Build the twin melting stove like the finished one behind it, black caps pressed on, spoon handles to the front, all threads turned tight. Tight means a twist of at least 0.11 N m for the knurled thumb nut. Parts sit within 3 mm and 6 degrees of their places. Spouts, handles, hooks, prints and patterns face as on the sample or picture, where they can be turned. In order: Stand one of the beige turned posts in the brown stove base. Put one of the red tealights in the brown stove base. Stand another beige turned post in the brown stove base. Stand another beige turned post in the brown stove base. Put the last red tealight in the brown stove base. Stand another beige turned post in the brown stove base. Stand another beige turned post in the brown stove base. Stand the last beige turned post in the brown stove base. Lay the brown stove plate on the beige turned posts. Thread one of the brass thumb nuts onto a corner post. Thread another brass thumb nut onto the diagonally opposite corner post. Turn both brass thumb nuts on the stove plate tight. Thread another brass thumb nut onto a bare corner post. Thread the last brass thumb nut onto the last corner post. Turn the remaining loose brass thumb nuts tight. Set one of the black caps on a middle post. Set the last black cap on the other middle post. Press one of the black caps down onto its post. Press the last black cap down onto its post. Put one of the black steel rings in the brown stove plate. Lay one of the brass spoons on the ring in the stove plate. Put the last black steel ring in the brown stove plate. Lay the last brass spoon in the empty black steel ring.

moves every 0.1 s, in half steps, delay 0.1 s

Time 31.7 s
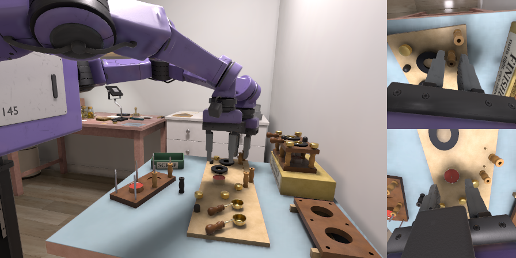C512 R519548384500600500599500487045e462479324 L541558421500600501589501454026e470483460

L500500500500500500482
hold
hold
hold
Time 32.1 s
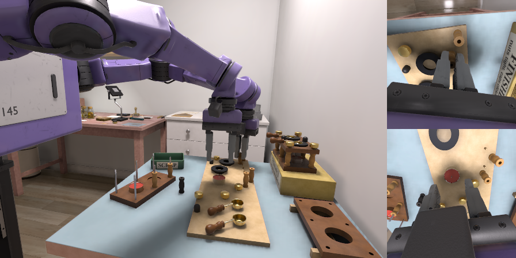C512 R519548384500600500599500487045e462479324 L541558421500600501589501454012e470483460

L500496500
L500474500
L498448499
L491410500500498500500
L476388499500496500500e478450522
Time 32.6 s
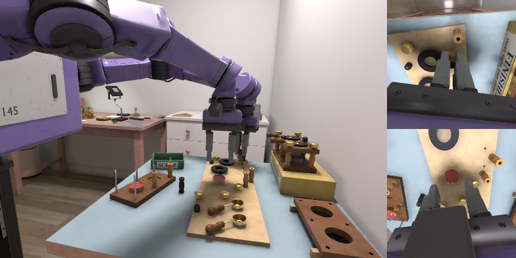C512 R519548384500600500599500487045e462479324 L541554421500600501589500454012e470482460

L443392498500494500500
R500498500 L409416499500492500500
L377450499499492502500
L360476499499490502500e429474583
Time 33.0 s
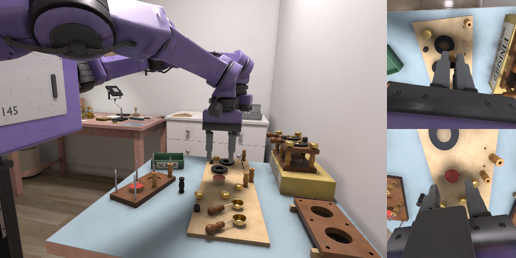C512 R519548384500600500599500487045e462479324 L533538420501600501590499457012e465473466

L351492494498490504500e429486579
L349498485501490503500e435494568
L352500468501490503500
L358502449501492503500
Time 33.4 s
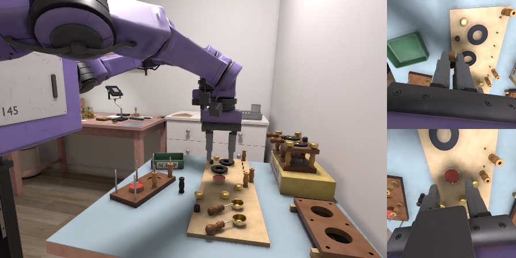C512 R519547384500600500599500487045e462479324 L510536419501600500592499462012e453470478

L367502431499492502500
L374502417499492502500
L381500411499490502500e509468473
L388500410e516462463
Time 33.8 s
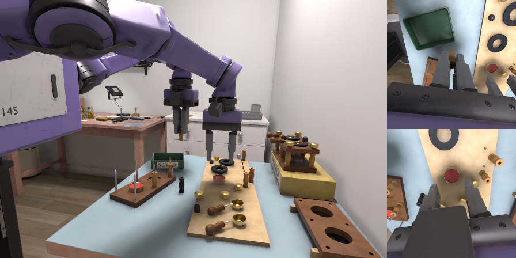C512 R519547384500600500599500487045e462479324 L490536409501600500594499466012e449467481

L404502423499494502500e519468462
L423502439499496502500e517472466
L450502461e512484477
L474500480499498502500
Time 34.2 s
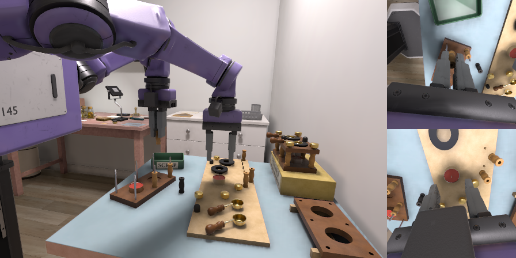C512 R519547384500600500599500487045e462479324 L475536397501600501595500469012e451461476

hold
hold
hold
R500520500 L499520497
R501542498 L499538497
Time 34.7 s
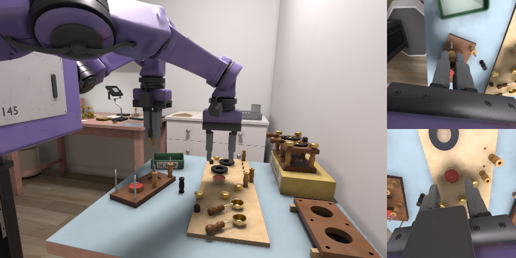C512 R519547384500600500599500487045e462479324 L473536396500600500595500470012e452460474

R500562500 L498546499
R500566500 L500546500
R500554500 L500568500
R498540499 L500590500e532540489
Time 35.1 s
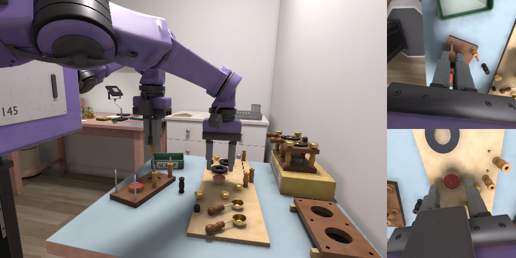C512 R519555384500600500599500487045e462482325 L473542395500600500595500470012e454462473

R500528500 L500590500e532542489
R500522500 L500568500
R500516500 L500538500
hold
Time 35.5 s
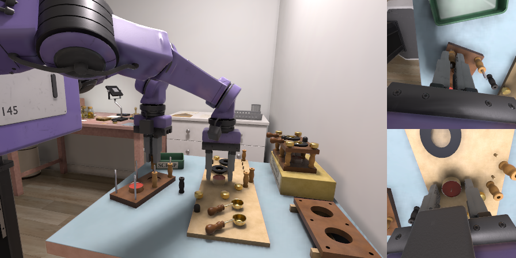C512 R519561384500600500599500487045e463485325 L473555395500600500595501470012e459468471

hold
R500500500500500500485 L500500500500500500513
R500500500
hold
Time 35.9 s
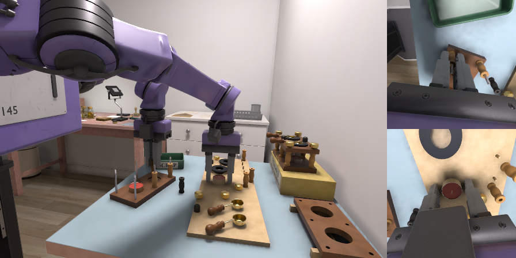C512 R519562384500600500599500487037e463485326 L473557395500600500595500470025e459469471

hold
L500496500
R500500500500500500497 L500478500
L500456500
L500428500
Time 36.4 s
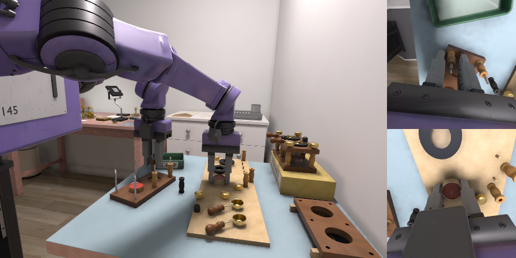C512 R519562384500600500599500487032e463486326 L473556396500600500595500470025e459468471

L505410503e469466513
L533410514e468476520
L570422531e475494523
L605448546
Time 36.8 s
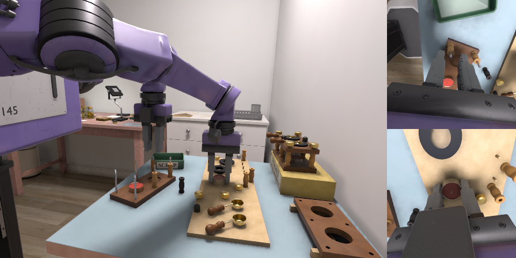C512 R519562384500600500599500487032e463486326 L473546396500600500595500470025e454463474

R500494500 L626474557
R500460500 L635492561
R496422500500502500500e496460485 L637500562
R476394499500504500500 L639500563
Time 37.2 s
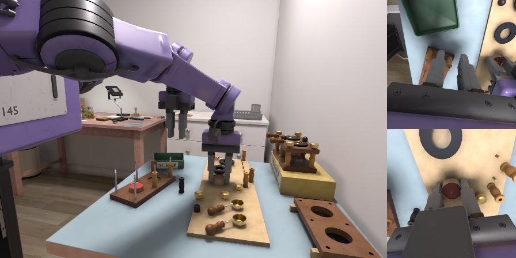C512 R519561384500600500599500487032e463485325 L492538404499600500595501470025e453465476

R448394501500508500500 L637500562e529526483
R413420499500512500500 L639500563
R386452501500514500500 L639502563
R368478501499516502500e477420448 L640502564
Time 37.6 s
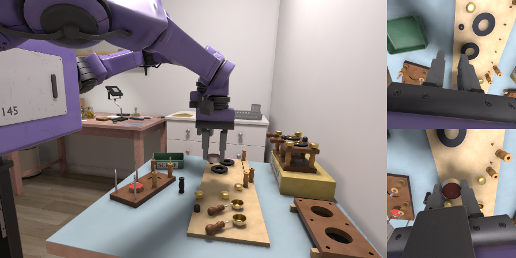C512 R513545384501600500599499484032e461473320 L513537414499600500595501470025e457468474

R359492501501516503500e475430456 L639504563
R359498501501516503500e472438466 L633520560
R365502502501514503500e471444477 L619538553
R384502500499512502500e475454487 L588556540
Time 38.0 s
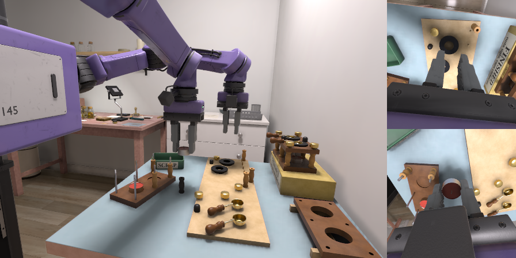C512 R495542384501600500597499477032e458461312 L532537422499600500595501470025e464472466

R411502500499508502500 L554560522
R445500499499506502500 L524548510
R469502500
hold
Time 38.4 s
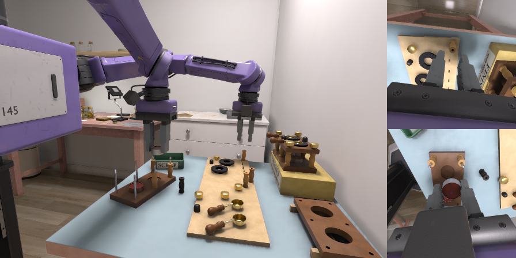C512 R477542384501600500596499470032e454454311 L546546429499600500595501470025e470479459

hold
R500500500
hold
R500510500 L500506500
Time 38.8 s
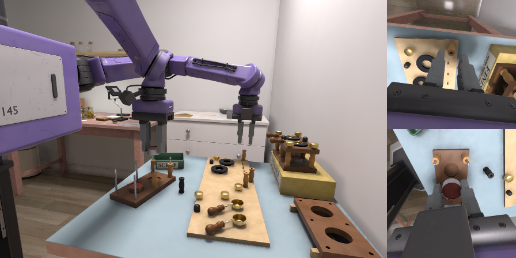C512 R475542384500600500595500470032e454454311 L547548429500600500595500470025e470480459

R500530500 L500520500
R500560500 L500534500
R500594500e523542521 L500542500
R500600500e525548522 L500540500
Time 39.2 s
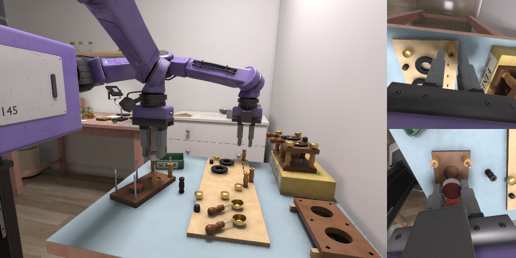C512 R475548385500600500595500470032e454455312 L546551429500600500595500470025e470481459

R498582499 L500534500
R500552500 L500526500
R498528499 L498522499
R500516500 L498518499
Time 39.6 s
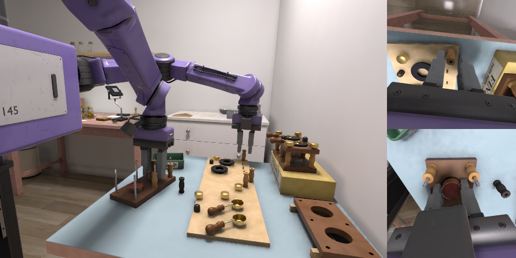C512 R476560385500600500595500470032e458462315 L547556429500600500595500470025e470483459

R500508500
hold
hold
R500502500500500500513 L500500500500500500483
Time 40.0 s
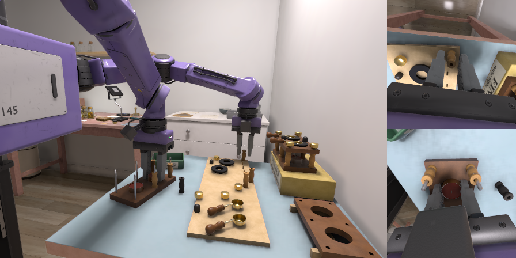C512 R475562384500600500595500470032e458462315 L546558429500600500595500470025e471484459

hold
hold
hold
R500486500 L500486500
R500462500 L500462500e495490506
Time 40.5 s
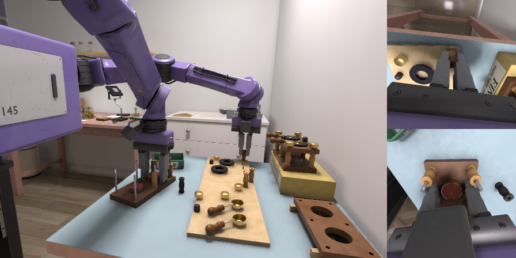C512 R476562384500600500595500470045e458463315 L547558429500600500595500470013e471484459

R500432500 L496428498
R500404500 L489394490
R507394486500498500500e477454462 L470386471
R521400459500494500500e480464441 L440400445
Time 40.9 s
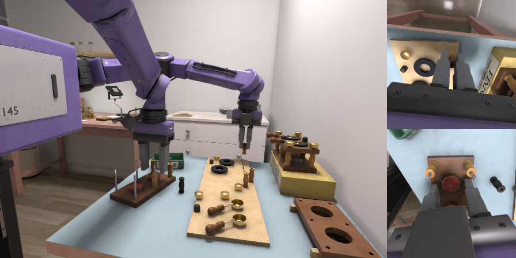C512 R476554385500600500595500470045e456458314 L546550428500600500595500470013e470481460

R539426428500490500500 L414434421
R553456403500488500500 L397466406
R562480390500486500500 L390488398e479466516
R565494383499484502500 L385498395e485472508
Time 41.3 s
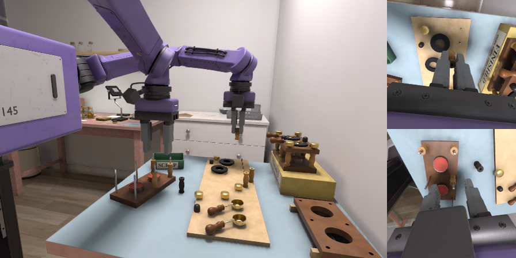C512 R479541378500600500596500473045e453454303 L538537420501600500595500470013e465471463

R566500381499484502500 L385500395e489474499
R568500382500484500500 L384502392e495472488
R566500381498484499500 L384502392e497470479
R565500385498486499500 L382502392e501468467
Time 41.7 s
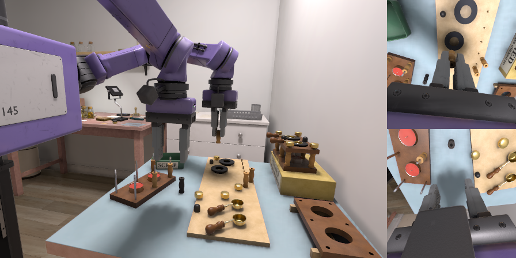C512 R491539358500600501598500482045e452456288 L518536402501600501595500470013e463466464

R557500396498488499500 L383500394e503466459
R547500416500492500500 L383500394e507466450
R531500442500494500500 L385500395e509468442
R518500469 L385502395
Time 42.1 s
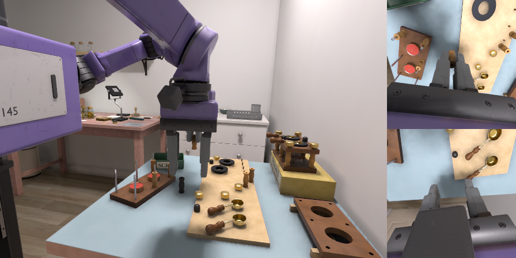C512 R500539341500600500599500489045e450461278 L500536385500600501595500470013e463461458

L387502396
L387500396
R500500500 L397500406e502472420
L414500421e501480431
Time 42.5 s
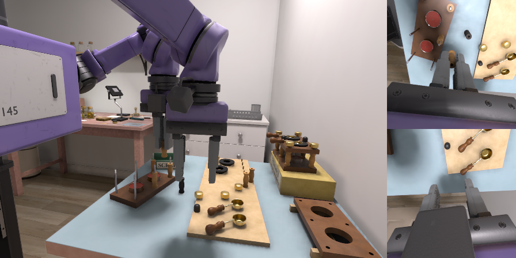C512 R503539337500600500600500491045e450462276 L482536369500600501595500470013e464455447

L440502445e502490452
L466500470
hold
hold
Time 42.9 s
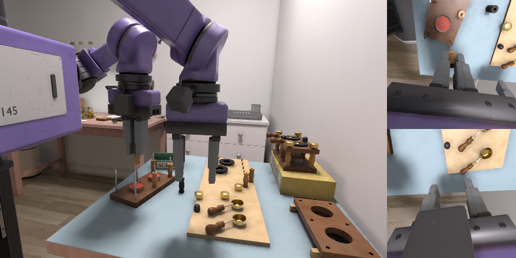C512 R503540337500600500600500491045e450461276 L471536358500600500595500470013e464453437

hold
hold
L501518498
L501534498
